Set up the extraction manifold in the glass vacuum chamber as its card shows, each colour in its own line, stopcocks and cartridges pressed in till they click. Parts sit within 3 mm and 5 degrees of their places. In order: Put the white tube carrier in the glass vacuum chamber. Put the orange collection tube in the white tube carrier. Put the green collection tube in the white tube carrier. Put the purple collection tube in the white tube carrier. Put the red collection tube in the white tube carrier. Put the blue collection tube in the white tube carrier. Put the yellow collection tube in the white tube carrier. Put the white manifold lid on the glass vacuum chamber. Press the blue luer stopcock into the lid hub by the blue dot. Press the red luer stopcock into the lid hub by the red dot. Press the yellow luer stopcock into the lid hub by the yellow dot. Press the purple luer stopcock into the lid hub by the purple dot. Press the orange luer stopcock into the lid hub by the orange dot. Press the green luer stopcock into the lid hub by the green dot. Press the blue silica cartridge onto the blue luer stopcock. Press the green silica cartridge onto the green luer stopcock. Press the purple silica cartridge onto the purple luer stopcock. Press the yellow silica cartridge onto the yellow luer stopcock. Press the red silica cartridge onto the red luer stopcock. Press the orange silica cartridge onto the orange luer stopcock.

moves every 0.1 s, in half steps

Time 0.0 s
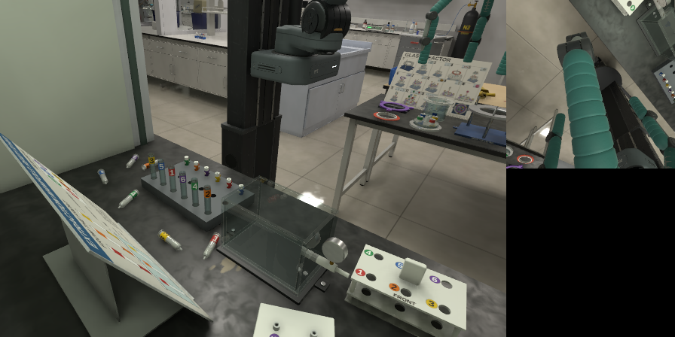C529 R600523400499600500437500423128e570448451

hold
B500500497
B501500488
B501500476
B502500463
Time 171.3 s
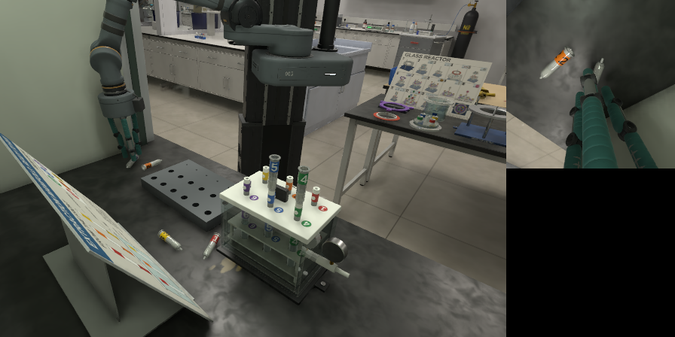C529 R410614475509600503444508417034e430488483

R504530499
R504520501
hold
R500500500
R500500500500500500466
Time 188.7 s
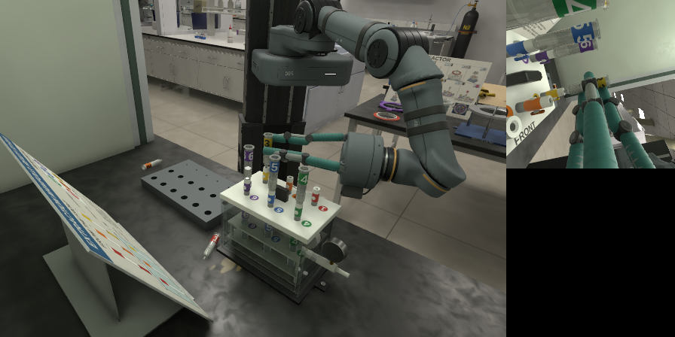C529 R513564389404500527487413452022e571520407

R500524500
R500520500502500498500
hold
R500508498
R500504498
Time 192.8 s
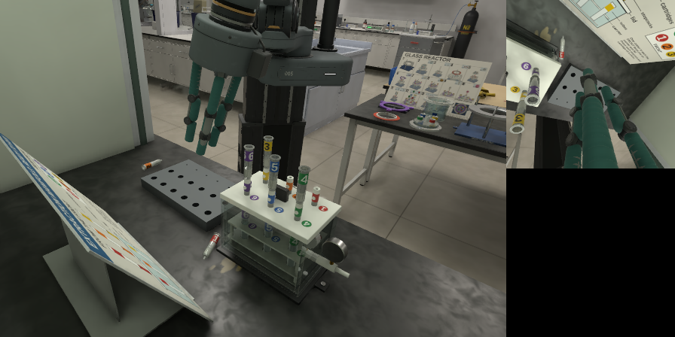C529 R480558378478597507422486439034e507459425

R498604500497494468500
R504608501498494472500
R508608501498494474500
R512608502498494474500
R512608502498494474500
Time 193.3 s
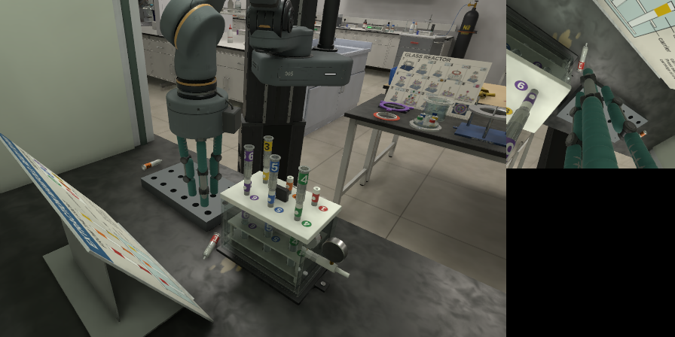C529 R480584379501600506424505435034e493475417

R510606503499496476500
R510598503499496478500
R508576503498498484500
R508548503
R508522503498500498500
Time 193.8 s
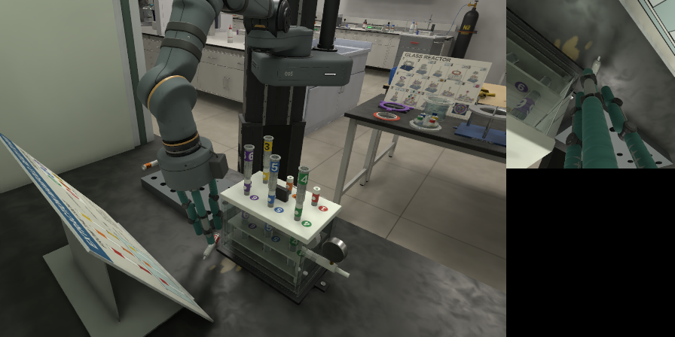C529 R482609379519598506428518433034e485494413

R506508501
hold
hold
R502514502
R505528503
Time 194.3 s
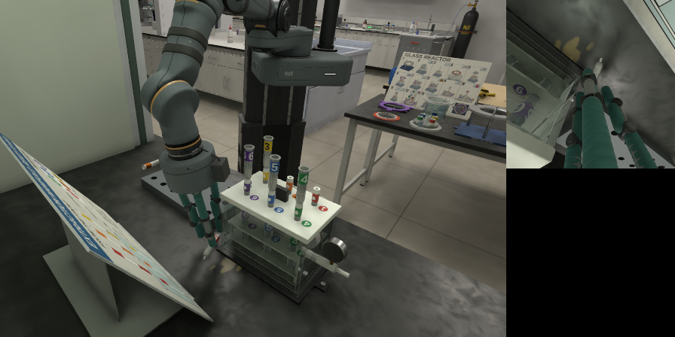C529 R483611379519598505429518432034e485495412

R506534501
R506530501
R504518501
R500504500500500500500
hold
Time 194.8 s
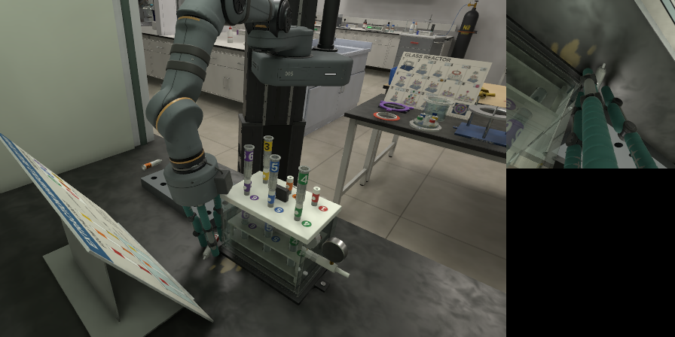C529 R484617380519598505429518432034e485499411

R500500500500500500466
hold
hold
hold
hold
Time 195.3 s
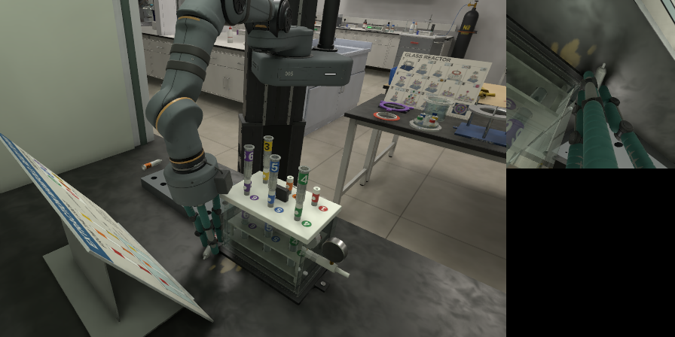C529 R484617380519598505429518432024e485499411

hold
hold
hold
hold
hold
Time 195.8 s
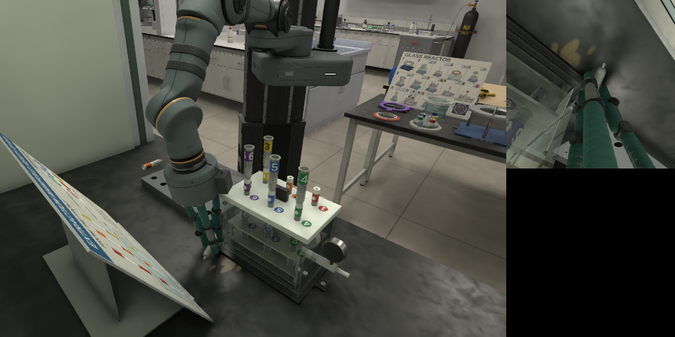C529 R484617380519598505429518432023e485499411

R498486500
R494468499502498502500
R492440501507490507500
R494418503512484510500
R496402503516480516500
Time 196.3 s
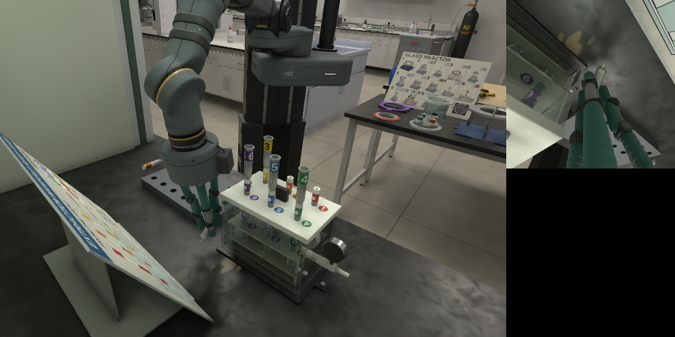C529 R483605380515598510432517428023e488491412

R494394503519478518500
R494390503521478517500
R493390505521478517500
R493390505521476519500
R492390503521476519500
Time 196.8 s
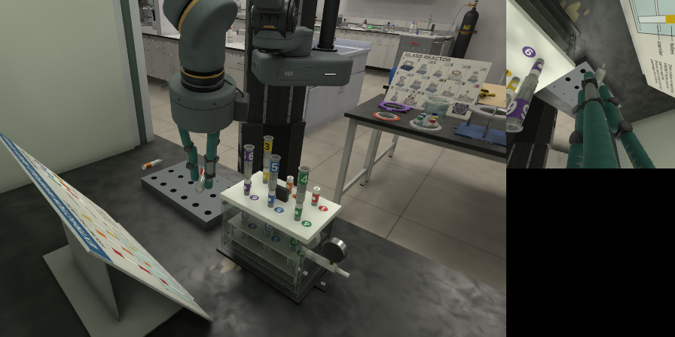C529 R480572380493596528447520418023e499479412

R494390503521476519500
R497394505521476519500
R505404503521476521500
R512416500521476521500
R520434499523474521500
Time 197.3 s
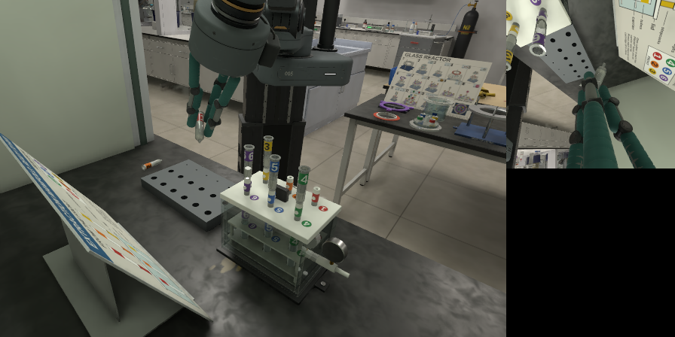C529 R481546380469587539462526411023e512476410

R524448499523474521500
R528458498522474523500
R532466499522474523500
R538474499521474521500
R540480496521474521500
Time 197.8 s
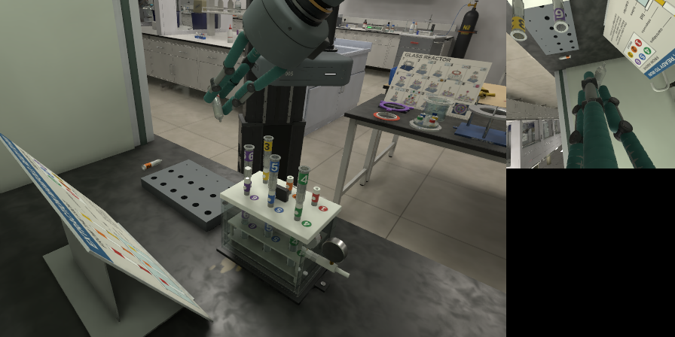C529 R490536380443571543478537410023e529479407

R542486494521474521500
R546492493521474521500
R548498495521474521500
R549500493519474519500
R551504493519476519500
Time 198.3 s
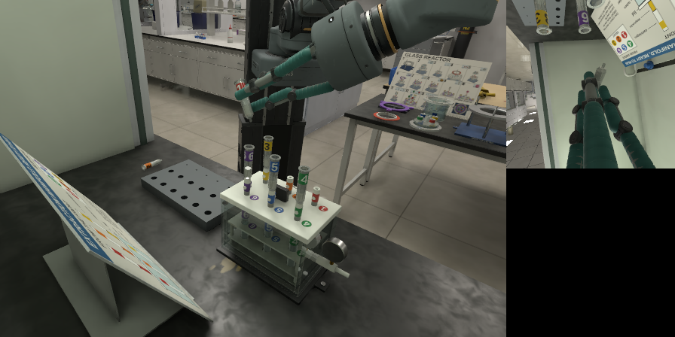C529 R502535378422550537492551414023e547483406

R551506493519476519500
R553508492519474519500
R555510490521474519500
R555510490521474519500
R553510492519474519500
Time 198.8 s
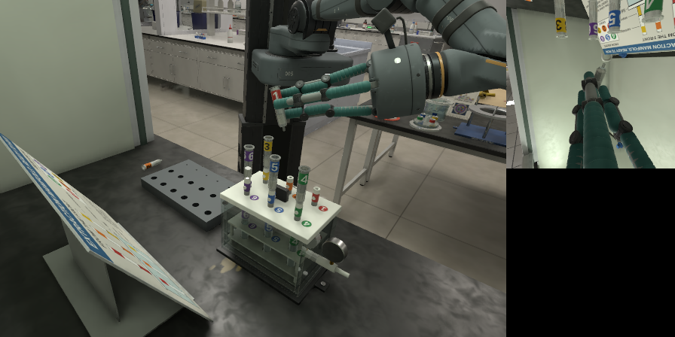C529 R516537376408530526499564423023e565491407

R553510492519474519500
R555510490519474519500
R553512490519474519500
R551520491519474519500
R543534492519474519500
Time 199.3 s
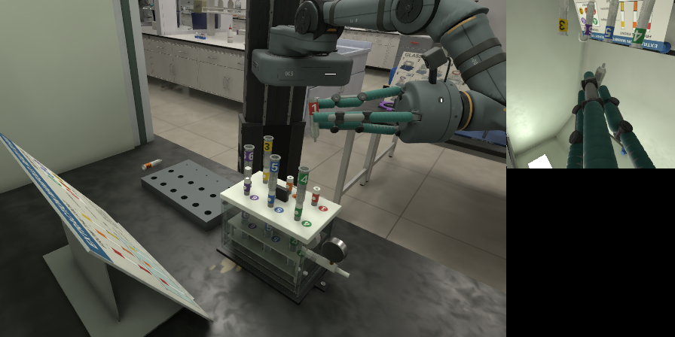C529 R531541373400507503503578438023e581500411

R533550491519476519500
R519572493519476518500
R507584495516478514500
R501570496509486509500
R502544498505494503500
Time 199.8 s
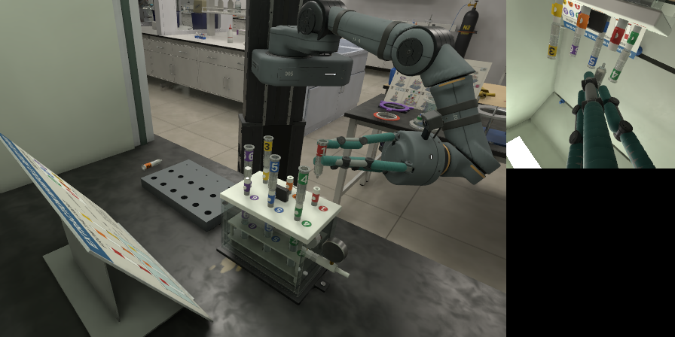C529 R535559372401493486501586449023e587518414

R502522498
hold
R498500500
hold
hold
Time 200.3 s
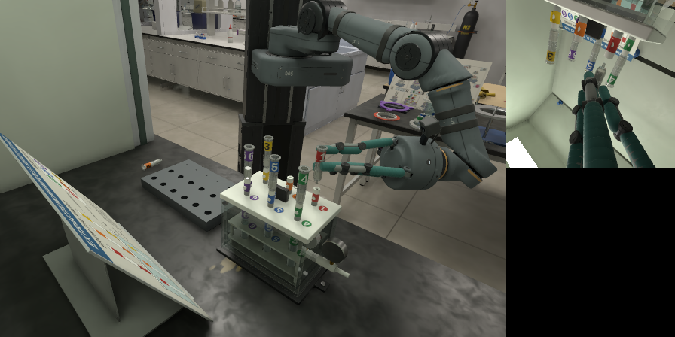C529 R535561372401494485502587450023e587521415

R502506500
R504512499498500502500
R502518500
R502520500
R500522500
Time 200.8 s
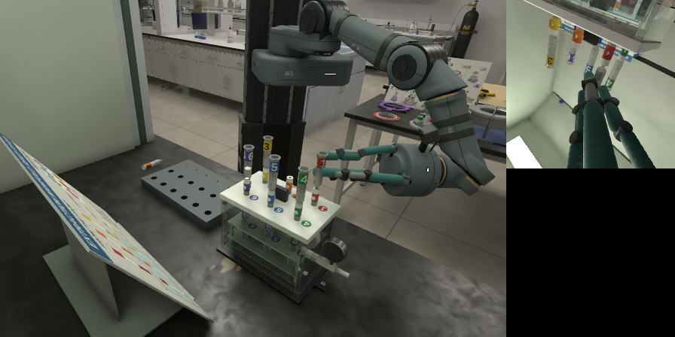C529 R536564372401492485500586449023e587526416

R500524500
R500520500502500498500
hold
R500508500
R500502498
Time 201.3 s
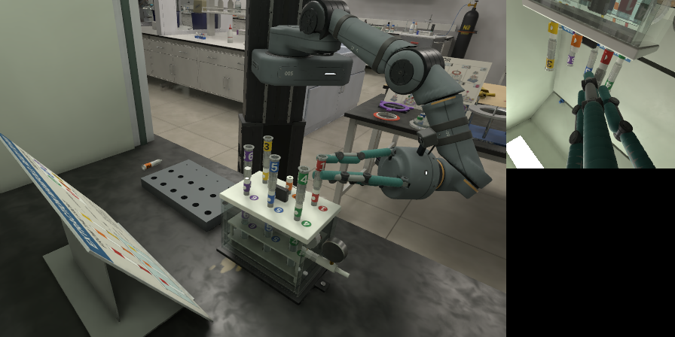C529 R536565372402491485501585448023e587529416

R500500498
R500498500
hold
R500498500
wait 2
R502498500
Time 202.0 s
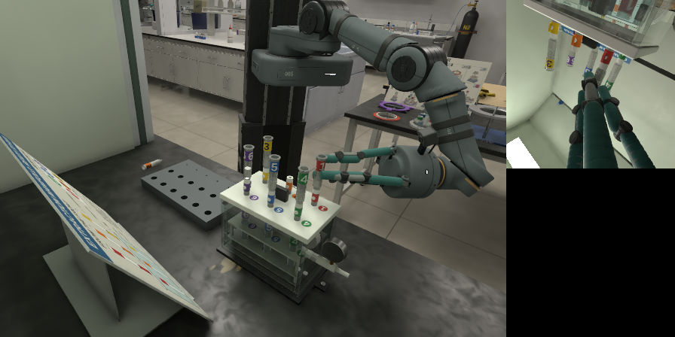C529 R535565372401493485501586449023e587527416

R502498500500500502511
hold
hold
hold
R500502500
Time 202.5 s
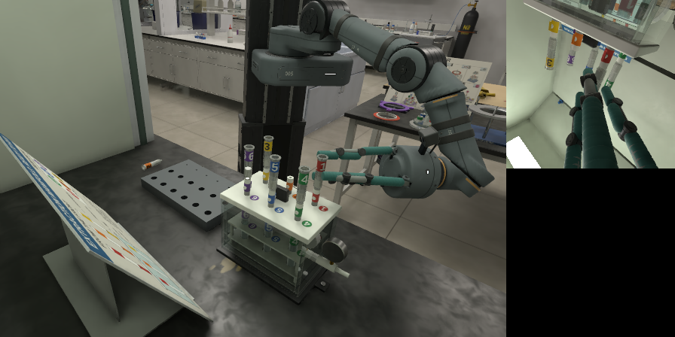C529 R536565372401492485501586449034e587527416

hold
hold
hold
R514500502
R531502508498500498500
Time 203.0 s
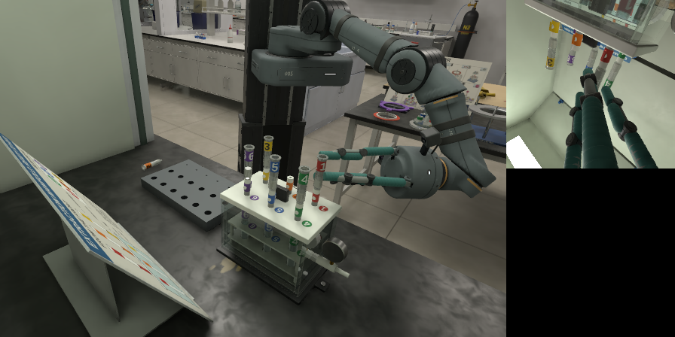C529 R537565372401492486501586449034e588528417

R548506527493506497500
R554508549489512494500
R541510563482518490500
R518514570478522487500
R479518566476524487500
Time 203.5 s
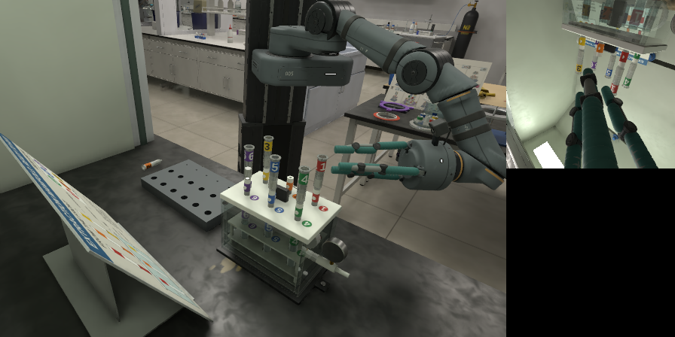C529 R547568386400500500500577437034e595529422

R448518558474526488500
R429518555474528486500
R425520553474528486500
R425520553474528486500
R427520551475528483500
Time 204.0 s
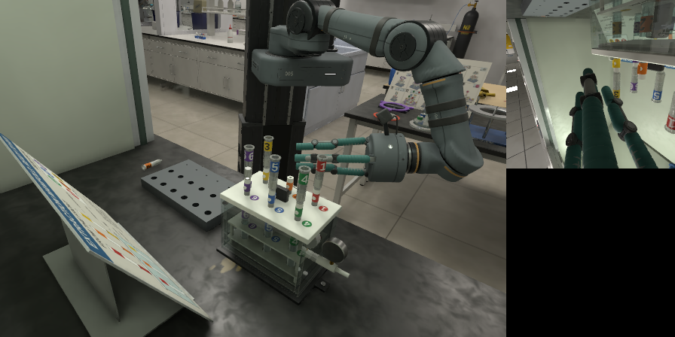C529 R529574401403514521492561421034e582516414

R429520551475528483500
R427520551473528484500
R429522551474528486500
R429522551476526485500
R428520549476526485500
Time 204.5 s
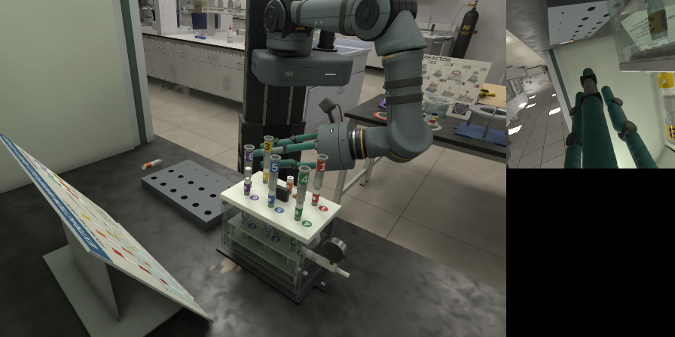C529 R511579413412532536480544413034e562503410

R428520549473526484500
R430520548473526484500
R430520548476528485500
R430520547476528485500
R430520547476526485500
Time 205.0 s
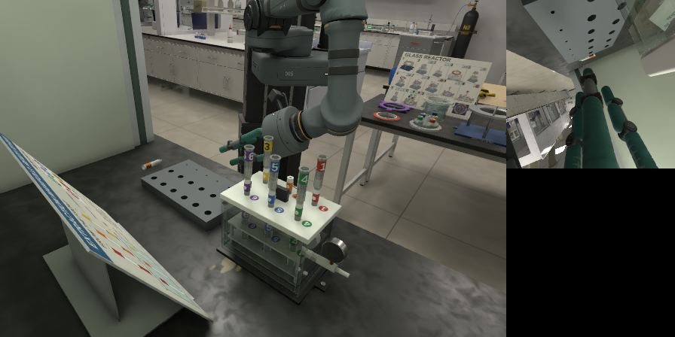C529 R490585427430555545462525411034e537490413

R430520547474524486500
R430520547474526486500
R430520547476526485500
R430520547476524485500
R430520547474524486500
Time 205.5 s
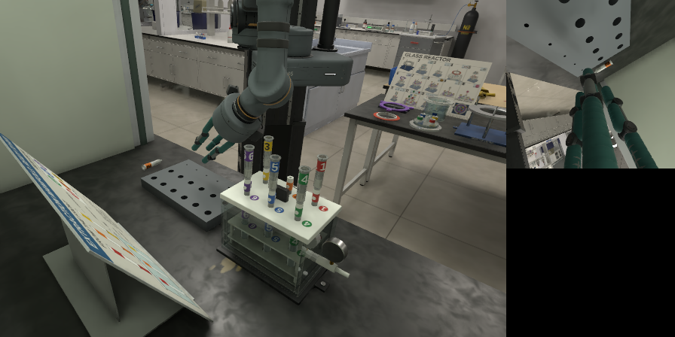C529 R473590439447572545446512417034e510480422

R430520547474526486500
R430520547476526485500
R430520545476524485500
R430518545474524486500
R430518547474526488500
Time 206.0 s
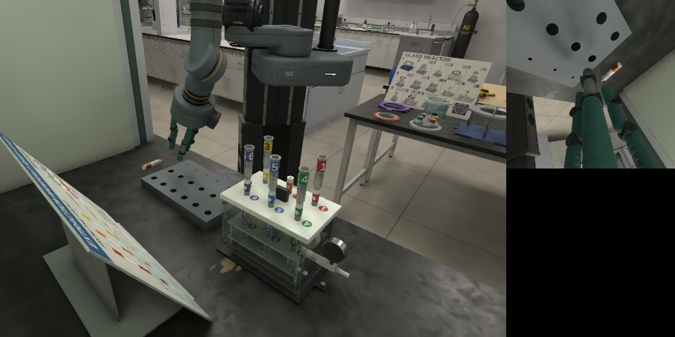C529 R452596452470589534427501432034e481474439

R430518547476526487500
R430520545474524486500
R429520543474524486500
R430520545474524488500
R433526542474524488500
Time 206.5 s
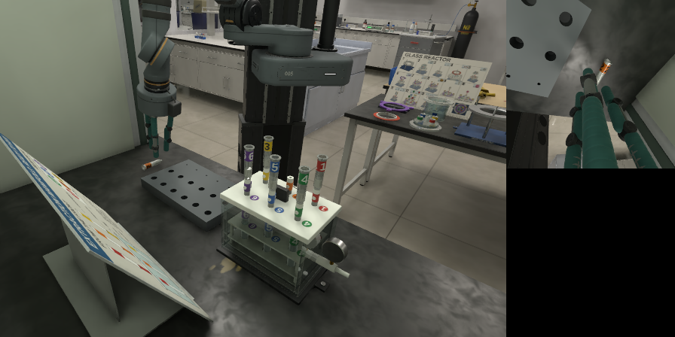C529 R435601463487597519414498449034e455472462

R445532536476522487500
R467536521485514492500
R487536506
R498520500
R500506500
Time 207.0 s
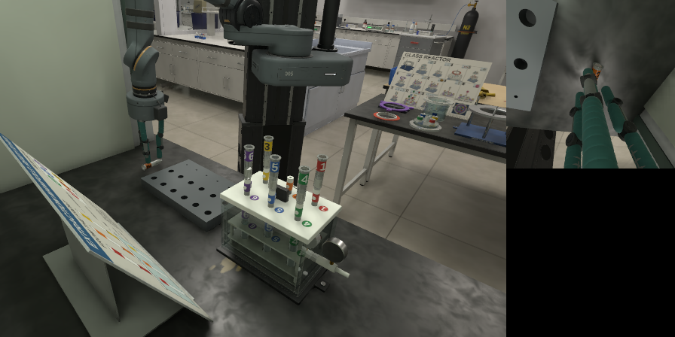C529 R427610468495600508409499459034e442479470

hold
hold
R500506500498502500500
R498516500
R498524500500502498500
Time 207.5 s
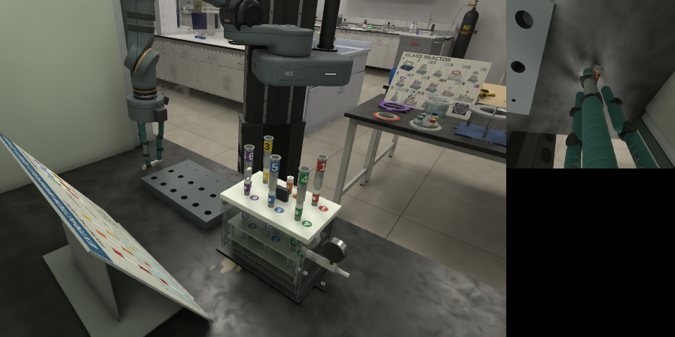C529 R427612468495600508408498460034e442480471

R498528500
R498526500
R498518502
R500510502
hold
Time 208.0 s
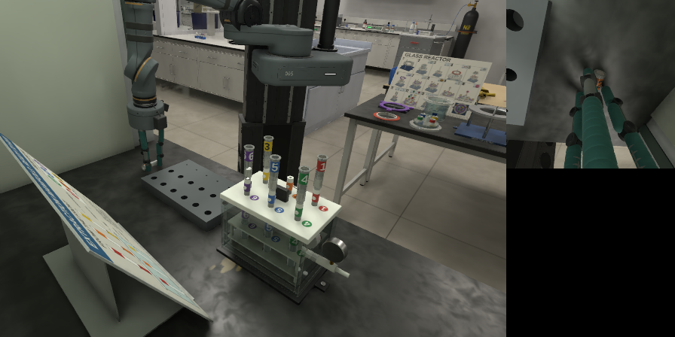C529 R427617469496600508408499460034e440486470

R500500498
R500498500498500500466
hold
R500500500500500500500
hold
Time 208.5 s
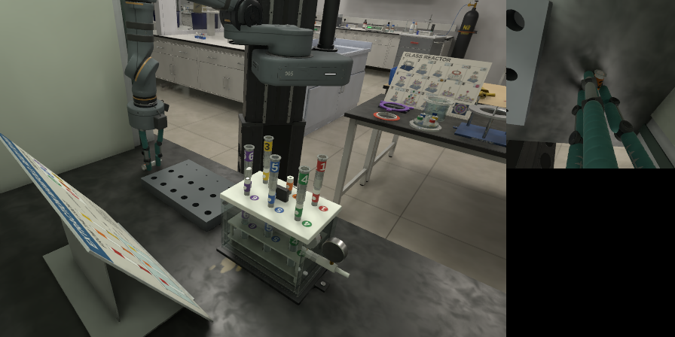C529 R427617469495600507408499460025e440486471

hold
hold
hold
hold
hold
hold
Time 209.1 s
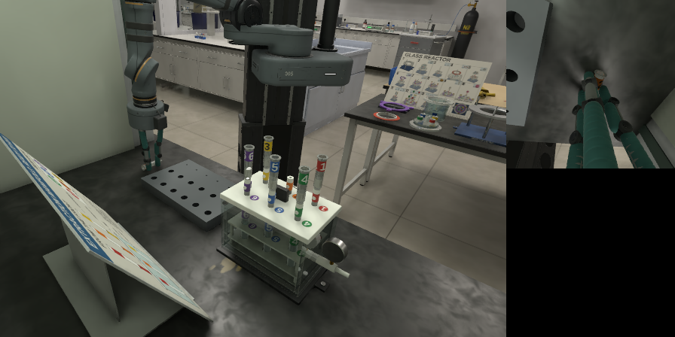C529 R427617468495600507408499460023e440486470

hold
hold
R498500500e491498491
Re491498491
Re495500493
Re495498491
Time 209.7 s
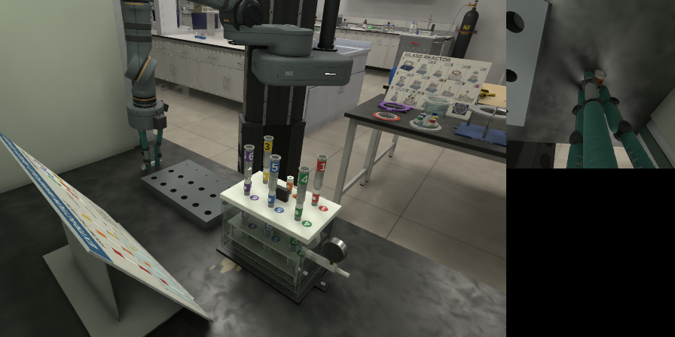C529 R426617468496600507408499460023e439485469

hold
Re495498493
hold
Re495496493
R498500500500500502500
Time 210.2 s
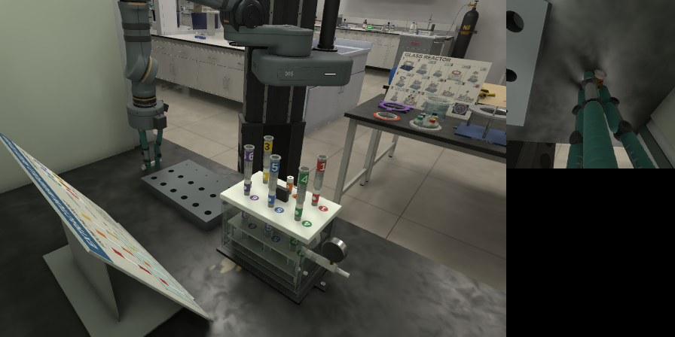C529 R426617469496600507408499460023e437485467

R500498500e494498489
R500484500
R505470493
R516458486499502504500
R527452480495502507500
